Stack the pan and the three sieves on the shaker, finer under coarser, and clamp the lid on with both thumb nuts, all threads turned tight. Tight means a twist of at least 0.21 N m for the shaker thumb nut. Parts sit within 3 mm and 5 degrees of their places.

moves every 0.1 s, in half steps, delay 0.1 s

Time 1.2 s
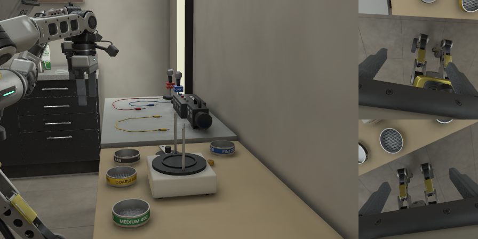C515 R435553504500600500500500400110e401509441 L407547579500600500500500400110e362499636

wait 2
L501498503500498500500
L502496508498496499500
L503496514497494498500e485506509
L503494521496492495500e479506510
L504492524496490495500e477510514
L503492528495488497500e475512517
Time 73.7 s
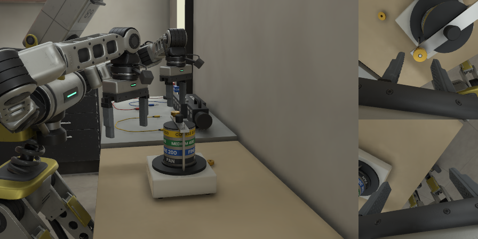C515 R469564462500600500443500418110e424523408 L499564545500600500438500422050e472529609

L557522544500420500500e489486514
L552550538500420500500e498510515
L544570531500420500500e503524514
L541578529500418500500
L538580529500418500500
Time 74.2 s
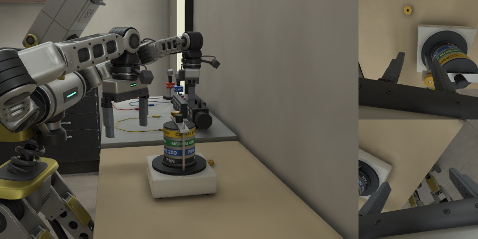C515 R469564462500600500443500418110e424523408 L513571555500600500507500400050e470528612

L538580529500420500500
L539580528498420499500
L539580528498420499500
L539580528500420500500
L538578526500420500500
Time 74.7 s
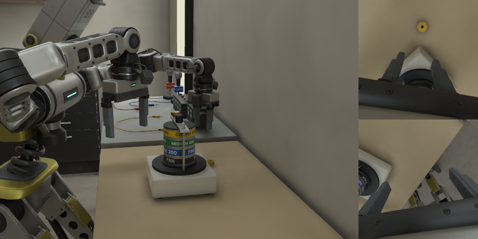C515 R469564462500600500443500418110e424523408 L524593563500600499574499433050e472537613

L531576522500424500500
L523570517500432500500
L512552508501450498500
L504532500501470498500
L500514500500486500500
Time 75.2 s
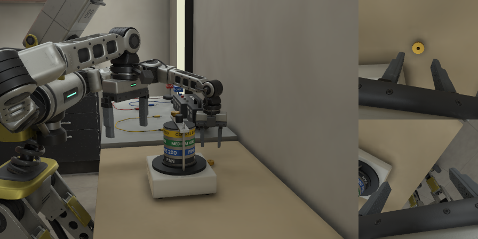C515 R469564462500600500443500418110e424523408 L531612568500600500600500492050e474546611

L500504500
hold
hold
L498514499
L498530499
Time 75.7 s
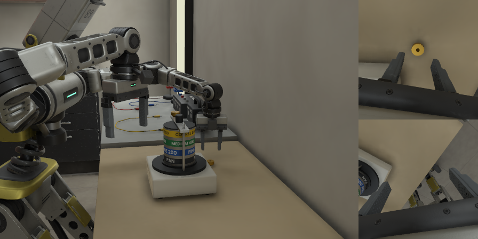C515 R469564462500600500443500418110e424523408 L531615568500600500600500498050e474547611

L497550501
L500560500
L500554500
L500538500
L500518500
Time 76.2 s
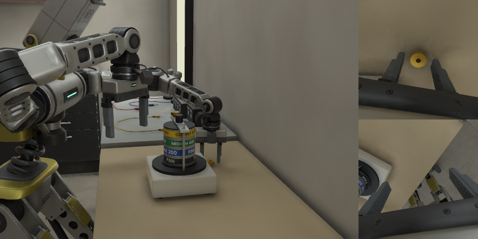C515 R469564462500600500443500418110e424523408 L531627568500600500600500498050e475553610

L500506500
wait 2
L500498500500500500460
L500498500500500500460
L500500500500500500460
L500500500500500500490
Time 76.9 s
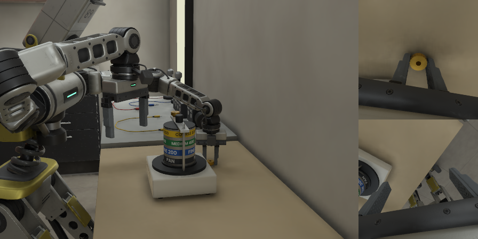C515 R469564462500600500443500418110e424523408 L531629568500600500600500498027e475554610

L500492500500494500490
L500480500500486500490
L500456500500468500500
L500428500500446500500
L498408496500430500500
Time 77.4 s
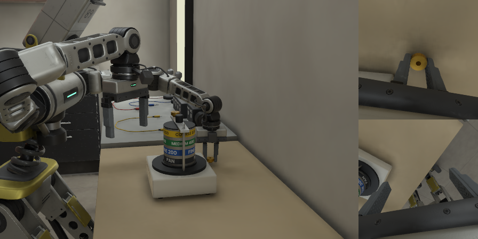C515 R469564462500600500443500418110e424523408 L531624568500600500599500511027e475552610

L493402488500420500500
L489404476500416500500e494444494
L485410467499414502500
L480418457499414502500
L477426450500414500500
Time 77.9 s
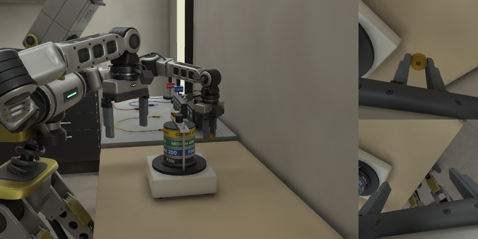C515 R469564462500600500443500418110e424523408 L529598563500600499566500575027e473538610

L474432441500414500500
L471436434499414502500
L470440431499414502500
L470440431500412500500
L469440433500412500500
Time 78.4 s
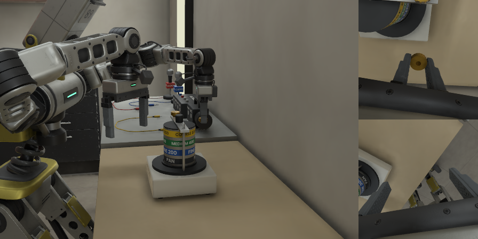C515 R469564462500600500443500418110e424523408 L521580547500600499491501600027e474527601

L470440431499414502500e491454447
L470440431499414502500e487454442
L470440431500412500500e486458441
L469446430500412500500e482464439
L468454427499414502500e482468436
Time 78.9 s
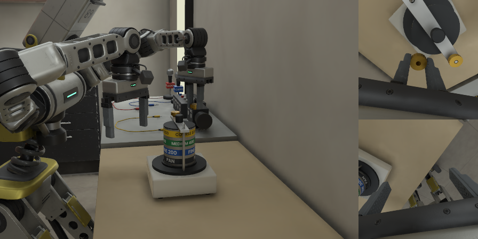C515 R469564462500600500443500418110e424523408 L512562526501600500416501554027e470513583

L467468425499416502500
L467484425500420500500
L474504441500434500500
L489516469498454499500
L498518492498474499500
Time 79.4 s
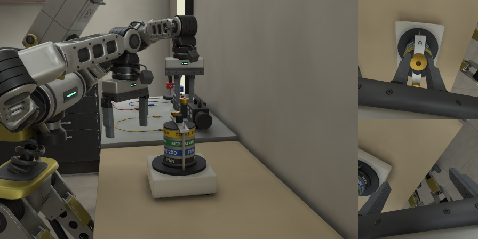C515 R469564462500600500443500418110e424522408 L504557508500600500401500487027e466510569

L500510500499490502500
hold
L500500500500500500500
hold
hold
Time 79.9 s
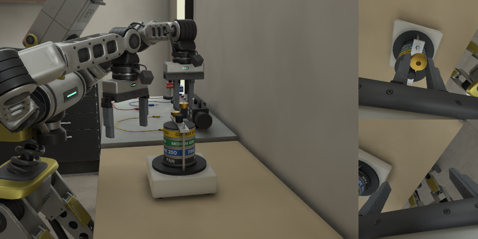C515 R469564462500600500443500418110e424522408 L504559507500600499402500479027e467510569

L502510501
L502522501
L502536501
L500542500
L500536500
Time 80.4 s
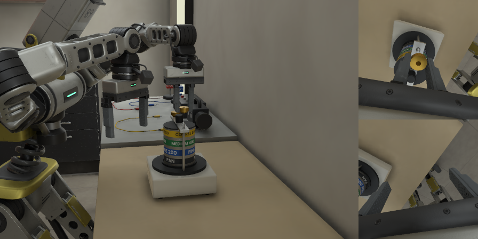C515 R469564462500600500443500418110e424522408 L504564508500600499402500479027e468511570

L500526500
hold
L499504502
hold
hold
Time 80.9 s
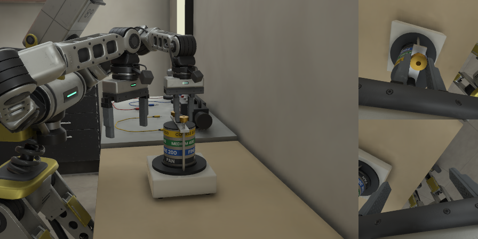C515 R469564462500600500443500418110e424522408 L504570508500600499402500479027e469513571

L501500498
L501504498
L500510500
L502516501
L502518501
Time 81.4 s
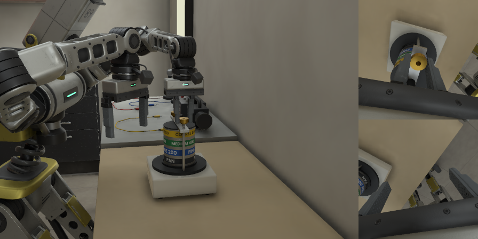C515 R469564462500600500443500418110e424522408 L505572508500600500402500479027e469514571

L500516500500508500500
L500510500500550500500
L501504498501594498500
L501504498501614498500
L501504498498620499500
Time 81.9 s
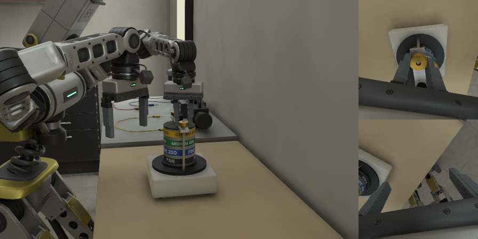C515 R469564463500600500443500418110e424522408 L505573508500600500403500526027e471516572

L501504498498620499500
L501504498499620497500
L501504498499620497500
L500504500501622498500
L498504499500622500500
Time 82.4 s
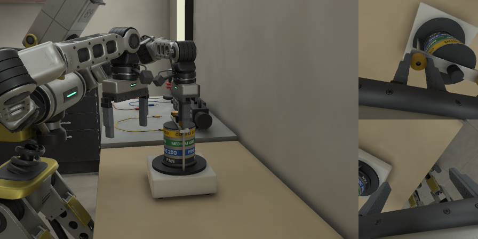C515 R469564462500600500443500418110e424522408 L505574507500600500481500598027e474522573

L498504499500620500500
L498504499500620500500
L500504500500620500500
L499504502500620500500e503510502
L499504502501620498500
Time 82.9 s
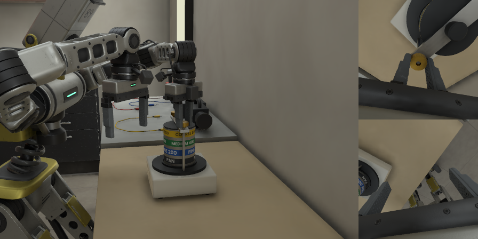C515 R469564462500600500443500418110e424523408 L505574507500600499586500551027e476527573

L499504502501620498500
L499504502500622500500
L499504502501622498500
L501504503501620498500
L501502503501620498500
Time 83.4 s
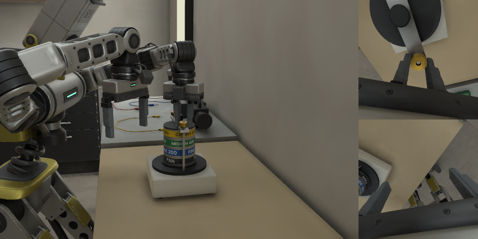C515 R469564462500600500443500418110e424523408 L504574507500600499583500444027e477530573

L501502503501620498500
L501502503501620498500
L502502501501620498500
L502502501501620498500
L502502501500618500500
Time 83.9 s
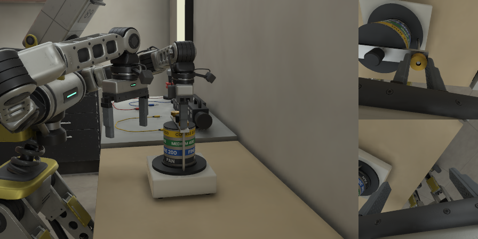C515 R469564462500600500443500418110e424523408 L504574507500600500496500400027e478533573

L502502501501618498500
L502502501501610498500
L502502501500570500500
hold
L503502499500504500500
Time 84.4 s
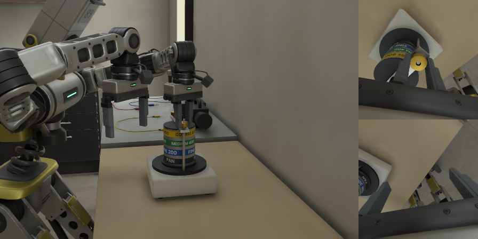C515 R469564462500600500443500418110e424523408 L504574508500600499421500438027e478535573

hold
hold
L502502501500450500510
L502502501500400500500e498488503
L503504499500380500500
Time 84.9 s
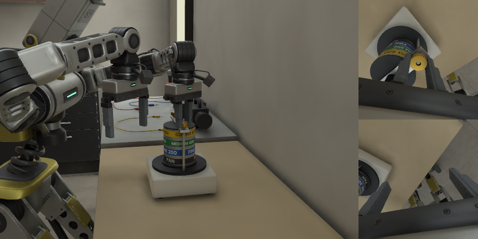C515 R469564462500600500443500418110e424523408 L504574508500600500447500415027e478534573

L503504499500378500500
L502502501500378500500
L502502501500378500500
L500500500497380501500
L501498498497382501500
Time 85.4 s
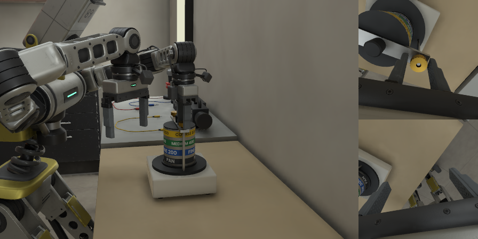C515 R469564462500600500443500418110e424523408 L505574508500600500545500411037e478532573

L500498500500382500500
L500498500500380500500e494482498
L500498500499380502500
L500498500499382502500
L500500500500382500500
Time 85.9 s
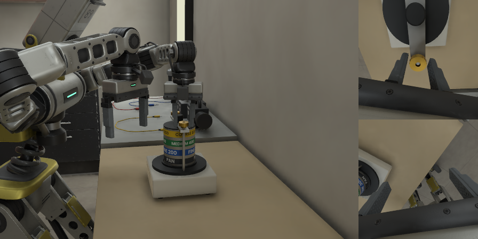C515 R469564462500600500443500418110e424523408 L505574508500600499600500502037e476529574

L498500499500382500500
L498500499500382500500
L500500500500380500500
L503500499500380500500
L500500500499382502500e491480499
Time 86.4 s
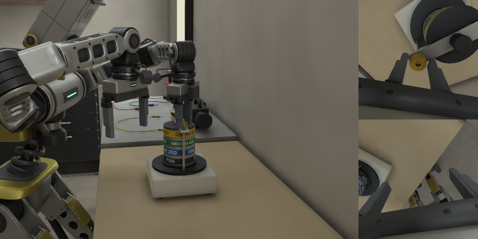C515 R469564462500600500443500418110e424523408 L505574508500600500542500591037e475525573

L500500500499382502500
L500500500500382500500
L500500500500380500500
L498500499500380500500
L500500500500382500500
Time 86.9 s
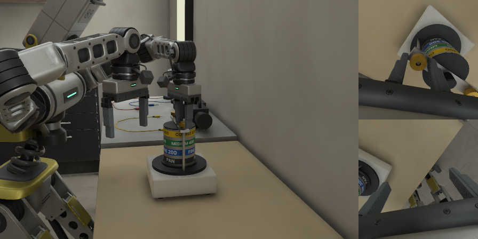C515 R469564462500600500443500418110e424523408 L505574508500600500436500577037e473521573

L500500500500382500500
L500500500499382502500
L500500500499390502500
L500500500500430500500
L500500500500484500463
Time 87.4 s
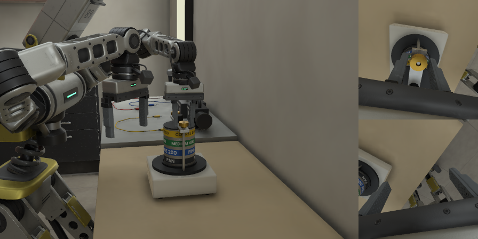C515 R469564462500600500443500418110e424523408 L505574508500600499401500484037e470516571

L500500500500546500500
L500500500500594500500
L500500500500616500500
L500500500501618498500
L500500500501618498500
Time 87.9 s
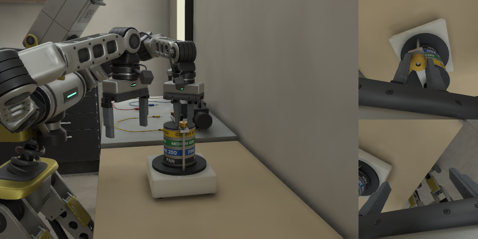C515 R469564462500600500443500418110e424523408 L504574507500600500412500547027e472518572

L500500500500620500500e507512504
L500500500500620500500
L500500500501618498500
L500500500498618499500
L500500500500620500500
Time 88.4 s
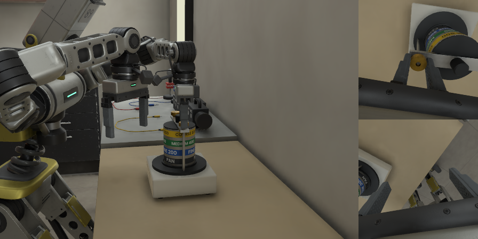C515 R469564462500600500443500418110e424523408 L504574507500600500504500600027e474523573

L500500500501620498500
L500500500498618499500
L500500500500618500500
L500500500501620498500
L500500500501620498500
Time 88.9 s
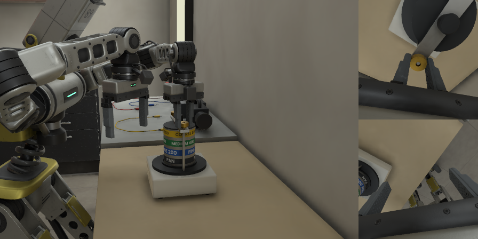C515 R469564462500600500443500418110e424523408 L504574507500600500592500540027e476527573

L500500500501618498500
L500500500501618498500
L500500500501620498500
L500500500498620499500
L500500500498618499500
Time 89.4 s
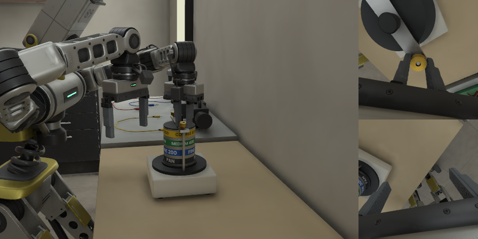C515 R469564462500600500443500418110e424523408 L504574507500600500576500435027e477531573

L500500500499618497500
L500500500499620497500
L500500500500620500500
L500500500500618500500e500502500
L500500500500618500500
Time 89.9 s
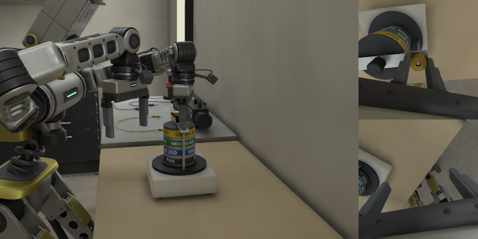C515 R469564462500600500443500418110e424523408 L504574507500600499464500407027e478534573

L500500500500612500500
L500500500500570500500
L500500500500524500500
hold
hold
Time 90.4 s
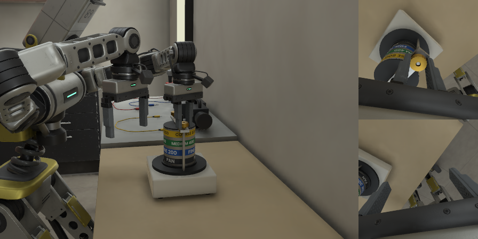C515 R469564462500600500443500418110e424523408 L504574507500600499421500438027e478535573

L500500500500450500510
L500500500500400500500
L500500500500384500500
L500498500500382500500
L500500500500380500500
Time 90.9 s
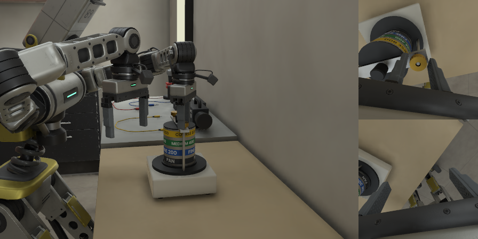C515 R469564462500600500443500418110e424523408 L504574507500600500479500402037e478534573

L500500500499382502500
L500500500497382501500
L500500500500380500500
L500500500500380500500e494482501
L500500500500382500500
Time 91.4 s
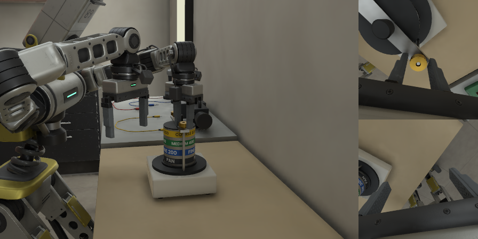C515 R469564462500600500443500418110e424523408 L505574507500600500586499448037e477530573

L499500502499382502500
L500500500499382502500
L502500501500380500500
L500500500500380500500
L500500500500382500500
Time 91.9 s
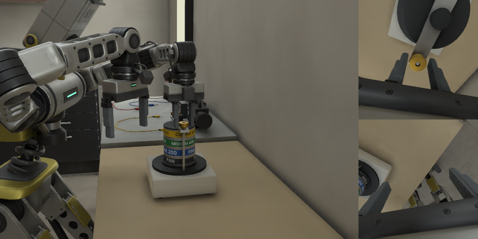C515 R469564462500600500443500418110e424523408 L505574508500600500589500545037e476528573

L500500500500382500500
L500500500500382500500
L500498500500382500500e491480499
L498500499500380500500
L498500499498380499500
